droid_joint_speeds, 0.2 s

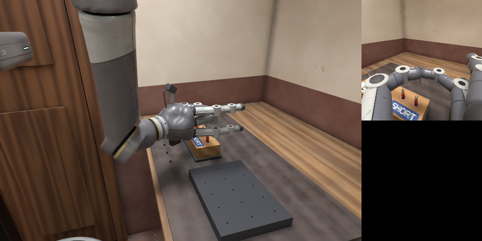R joints 40 77 13 114 89 102 -138, 637 -32 174, 91 41 0, 41 -91 0, 0, tips 0 -11 157, 30 100 174, 0 6 159, -30 100 174. Torso joints 924. Camera 400 -583 397, 24 89 -40, 96 -27 -3

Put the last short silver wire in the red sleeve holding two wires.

[0.00, 0.06, -0.01, -0.06, -0.02, 0.00, 0.01, 1.00, 0.000, 0.000, 0.000, 0.000, 0.000, 0.000, 0.000, 0.000, 0.000, 0.000, 0.000, 0.000, -0.001]
